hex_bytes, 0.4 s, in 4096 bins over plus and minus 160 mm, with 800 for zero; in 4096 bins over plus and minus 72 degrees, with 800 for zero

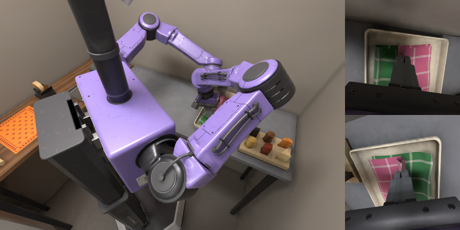R 174 626 534, 28 95 -15, -84 32 45, 2. L 263 627 701, 43 89 14, 79 -29 -54, 2. Base. Camera 693, -2 76 65, 100 2 0

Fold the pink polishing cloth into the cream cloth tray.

7FD9318E07F4806800D897976D08C07FD7FB800CBE800800800
